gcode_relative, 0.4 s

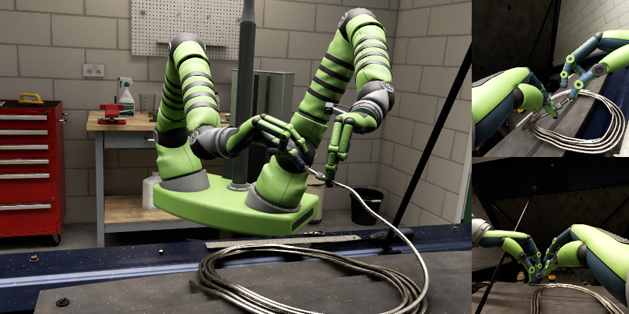R 550 430 191, 9 93 -36, 53 26 81, 1, tips 14 28 146, 23 55 144, -1 34 83. L 544 489 164, 54 -7 -84, -84 -9 -53, 0, tips 14 -33 146, 14 -50 144, 7 -36 66. Camera 1301 707 368, -86 -47 -22, -49 87 5

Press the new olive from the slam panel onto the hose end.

T1 G91 G1 X0.7 Y-11.2 Z5.2 A0.0 B0.0 C0.0 S0.9
T1 M100 (thumb) 1.3 -0.4 -0.2
T2 G91 G1 X0.0 Y0.0 Z0.0 A0.0 B0.0 C0.0 S0.4
